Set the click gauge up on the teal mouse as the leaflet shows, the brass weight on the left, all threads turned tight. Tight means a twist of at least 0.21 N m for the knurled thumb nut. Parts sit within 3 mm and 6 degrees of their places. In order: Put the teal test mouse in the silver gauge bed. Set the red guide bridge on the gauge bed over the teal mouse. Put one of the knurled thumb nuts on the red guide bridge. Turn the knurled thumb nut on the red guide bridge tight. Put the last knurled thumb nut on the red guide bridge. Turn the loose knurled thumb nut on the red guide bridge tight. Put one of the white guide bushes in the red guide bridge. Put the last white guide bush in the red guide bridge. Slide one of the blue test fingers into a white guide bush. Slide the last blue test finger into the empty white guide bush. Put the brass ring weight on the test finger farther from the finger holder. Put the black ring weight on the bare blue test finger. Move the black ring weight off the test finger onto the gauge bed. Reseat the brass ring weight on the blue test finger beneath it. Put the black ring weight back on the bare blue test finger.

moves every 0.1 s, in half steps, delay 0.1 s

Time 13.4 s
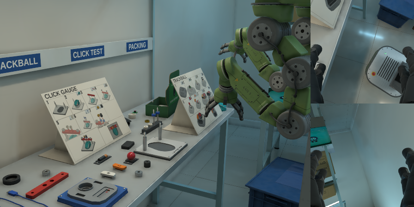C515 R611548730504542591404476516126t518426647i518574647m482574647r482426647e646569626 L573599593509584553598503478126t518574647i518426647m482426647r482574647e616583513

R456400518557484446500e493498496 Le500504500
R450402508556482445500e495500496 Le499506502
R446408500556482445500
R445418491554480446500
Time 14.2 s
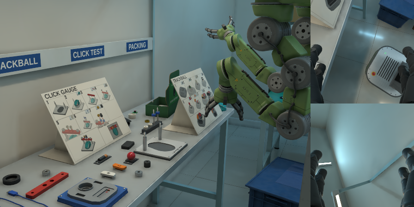C515 R588510732479464591416554502126t518426647i518574647m482574647r482426647e645571625 L573599593509584553598503478126t518574647i518426647m482426647r482574647e616584513

R459484471544476456500
R462492471544476456500
R464498471543476457500e517480498
R469502472542476462500
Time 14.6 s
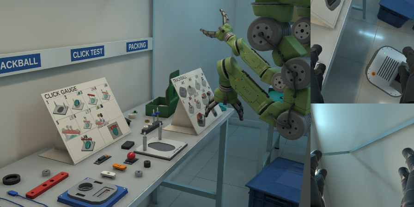C515 R578506726451450571437577511126t518426647i518574647m482574647r482426647e649568623 L573599593509584553598503478126t518574647i518426647m482426647r482574647e616584513

R473508473542476465500
R483508473545476467500
R490510474545478470500
R500512472547480471500
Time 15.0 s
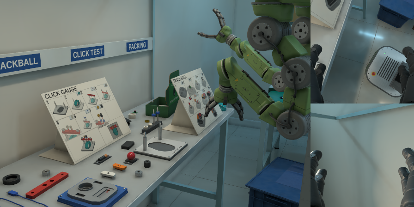C515 R572507720430447548454585525126t518426647i518574647m482574647r482426647e650570627 L573599592509584553598503478126t518574647i518426647m482426647r482574647e616584513

R505512468547480471500
R506512464548480470500
R508516462549480468500
R508522462550482464500
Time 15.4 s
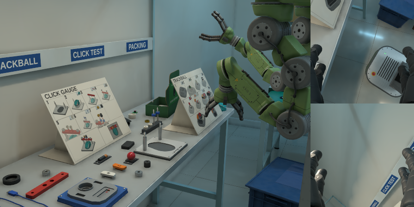C515 R571511712412455516468580552126t518426647i518574647m482574647r482426647e650570637 L573599593509584553598503478126t518574647i518426647m482426647r482574647e616584513

R509528466550484458500
R510536472548488454500
R515540481545490452500
R521544494543494447500
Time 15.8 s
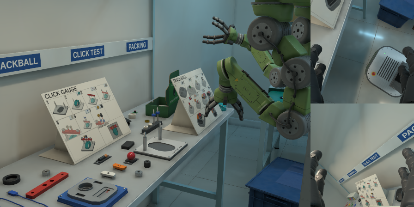C515 R573519705402483495485564575126t518426647i518574647m482574647r482426647e652566644 L573599593509584553598503478126t518574647i518426647m482426647r482574647e616584513

R527546504540498445500
R535546514534500445500
R545542524530504447500
R553536530529508449500
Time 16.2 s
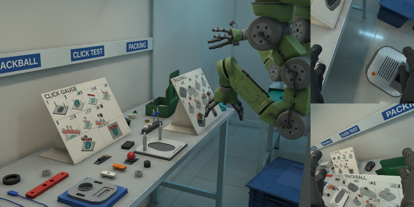C515 R578530707402519493503545589126t518426647i518574647m482574647r482426647e652561648 L573599593509584553598503478126t518574647i518426647m482426647r482574647e616584513

R557530531525510451500
R560522531521510455500
R560514531519510461500
R558510530516512464500
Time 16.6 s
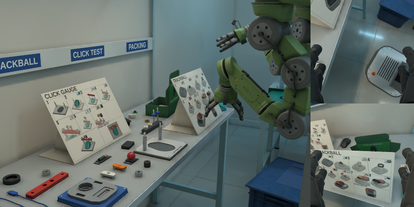C515 R590538714415552506521523595126t518426647i518574647m482574647r482426647e653554652 L573599593509584553598503478126t518574647i518426647m482426647r482574647e616584513

R554506526514512467500
R548502521512510473500
R541500516509508479500
R534498512507508482500
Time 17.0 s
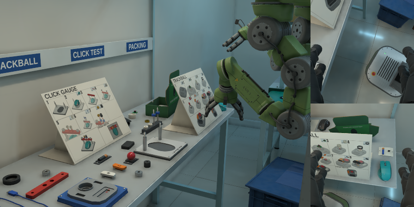C515 R602540721430569519532507594126t518426647i518574647m482574647r482426647e654550653 L573599593509584553598503478126t518574647i518426647m482426647r482574647e616584513

R523498506505506488500
R513498503504502493500
R506498499
hold
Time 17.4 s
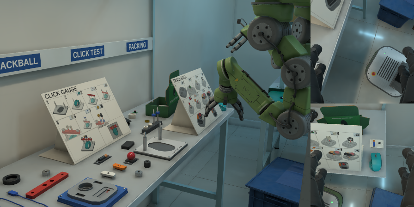C515 R608540724437574524537500593126t518426647i518574647m482574647r482426647e655548654 L573599593509584553598503478126t518574647i518426647m482426647r482574647e616584513

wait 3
R501498496
hold
R501496496
hold
hold
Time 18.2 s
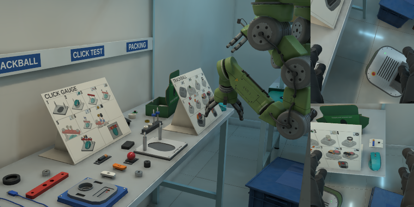C515 R608540723438574524536500593126t518426647i518574647m482574647r482426647e655547654 L573599593509584553598503478126t518574647i518426647m482426647r482574647e616584513

R494516508t500502500i500499500m500499500r500501500
R486538520t500507500i500493500m500493500r500507500
R479560535500502500500t500512500i500488500m500488500r500512500
R475574547t500511500i500489500m500489500r500511500e490532510
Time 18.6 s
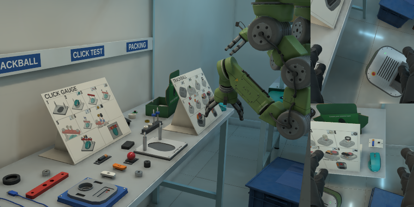C515 R606546727438574524536500593122t518431647i518569647m482569647r482431647e654550655 L573599593509584553598503478126t518574647i518426647m482426647r482574647e616584513

R472584552t500509499i500490499m500489499r500511499
R470588553t500506500i500489500m500489500r500511500
R471588551t500505500i500490500m500490500r500510500
R471586551t500505500i500495500m500495500r500505500
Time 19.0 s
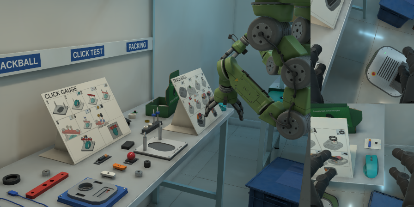C515 R600564738438575524537501593097t518442647i518555647m482555647r482445647e651556658 L573599593509584553598503478126t518574647i518426647m482426647r482574647e616584513

R473588548t500506500i500496500m500497500r500503500
R476592545t500499500i500494500m500494500r500506500
R481598536502504501500t500509501i500479499m500479499r500521499
R485600524t500502500i500500499m500499500r500501500
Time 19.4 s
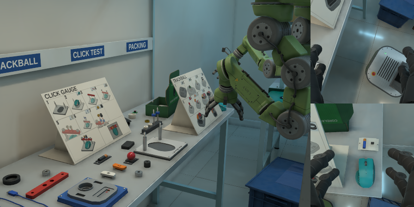C515 R594584749438575524537501593086t518446647i518548647m482549647r482452647e649561662 L573599593509584553598503478126t518574647i518426647m482426647r482574647e616584513

R493602512t500503500i500505500m500505500r500495500
R497598503
R500578500
R500554497e501528493 Le501494498
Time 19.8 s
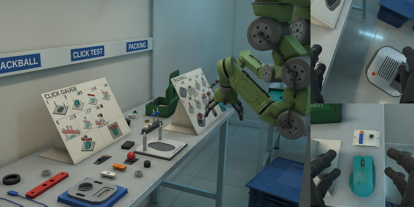C515 R593606752438575525538501593083t518450647i518549647m482549647r482451647e649566662 L573599593509584553598503478126t518574647i518426647m482426647r482574647e616584513

R503526497e501520496
R501508496e500508497
R500498497e500500497
R500498497e498500499
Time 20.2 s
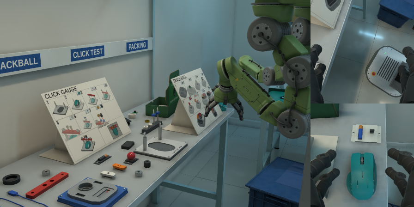C515 R593611752438574525538500592084t518450647i518550647m482550647r482450647e649570661 L573599593509584553598503478126t518574647i518426647m482426647r482574647e616583513

Re500500500
hold
hold
R500496500
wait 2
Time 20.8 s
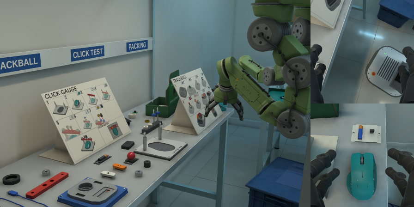C515 R593611752438574525538500592084t518450647i518550647m482550647r482450647e649569661 L573599593509584553598503478126t518574647i518426647m482426647r482574647e616583513

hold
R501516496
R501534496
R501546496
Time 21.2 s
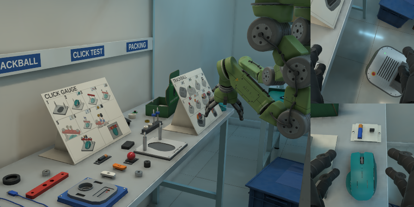C515 R593614752438574525538501592084t518450647i518550647m482550647r482450647e649570661 L573599593509584553598503478126t518574647i518426647m482426647r482574647e616583513

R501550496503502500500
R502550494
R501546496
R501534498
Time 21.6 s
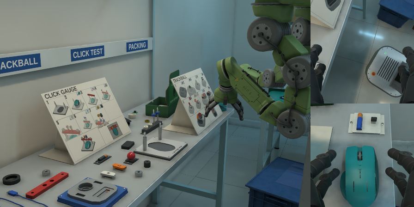C515 R593625752438574526539500592084t518450647i518550647m482550647r482450647e649572660 L573599593509584553598503478126t518574647i518426647m482426647r482574647e616583513

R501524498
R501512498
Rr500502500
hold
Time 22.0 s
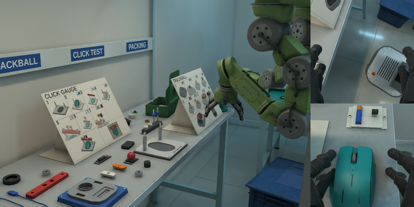C515 R593630752438574526539500592084t518450647i518550647m482550647r482448647e649573661 L573599593509584553598503478126t518574647i518426647m482426647r482574647e616583513

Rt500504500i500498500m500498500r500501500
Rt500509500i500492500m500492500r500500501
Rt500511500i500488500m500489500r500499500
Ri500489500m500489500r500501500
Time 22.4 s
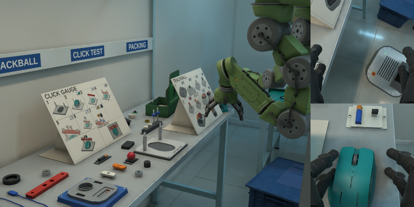C515 R593630752438574526539500592074t518456647i518546647m482546647r482448647e649573661 L573599593509584553598503478126t518574647i518426647m482426647r482574647e616583513

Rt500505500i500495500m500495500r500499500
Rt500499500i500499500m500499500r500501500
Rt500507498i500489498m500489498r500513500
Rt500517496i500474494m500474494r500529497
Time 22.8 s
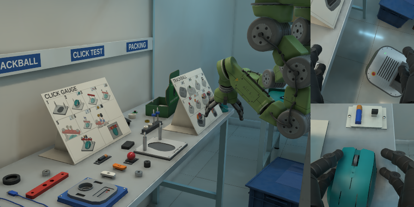C515 R593630752438574526539500592061t518461647i518538647m482539647r482448647e649573661 L573599593509584553598503478126t518574647i518426647m482426647r482574647e616583513

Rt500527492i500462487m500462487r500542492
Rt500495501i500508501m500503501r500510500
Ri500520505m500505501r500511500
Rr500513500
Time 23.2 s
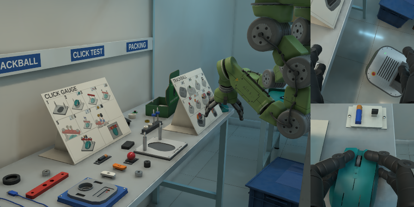C515 R593630752438574526539500592027t518475644i518518643m482535646r482455647e649573660 L573599593509584553598503478126t518574647i518426647m482426647r482574647e616583513

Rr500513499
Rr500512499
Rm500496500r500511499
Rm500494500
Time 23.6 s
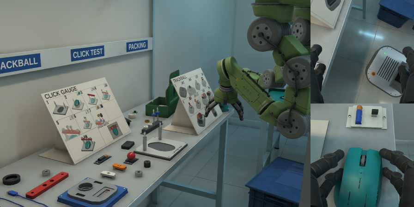C515 R593629752438574527539499592056t518464646i518536647m482542647r482462647e649573660 L573599593509584553598503478126t518574647i518426647m482426647r482574647e616583513

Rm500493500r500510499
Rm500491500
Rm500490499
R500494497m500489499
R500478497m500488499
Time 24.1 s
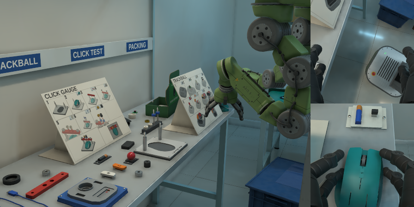C515 R593629752438574527539499592057t518463646i518536647m482542647r482463647e649573660 L573599593509584553598503478126t518574647i518426647m482426647r482574647e616583513

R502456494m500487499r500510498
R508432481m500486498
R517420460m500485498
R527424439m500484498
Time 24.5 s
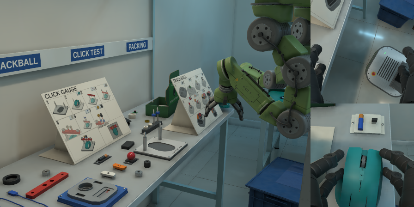C515 R594619749439574527539499592057t518463646i518536647m482541647r482462647e649573658 L573599593509584553598503478126t518574647i518426647m482426647r482574647e616583513

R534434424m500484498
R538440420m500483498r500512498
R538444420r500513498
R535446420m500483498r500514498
